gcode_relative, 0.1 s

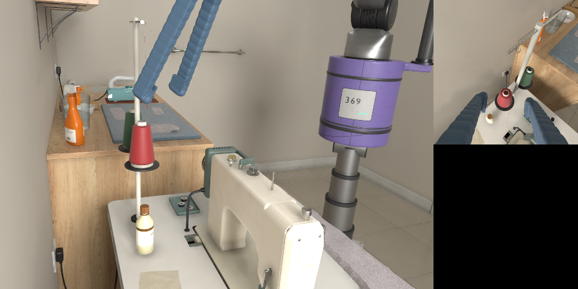R 914 -401 409, -6 -45 -89, -99 13 1, 100. Camera 1633 52 550, -88 -37 -31, -41 91 5

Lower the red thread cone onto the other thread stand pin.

M2
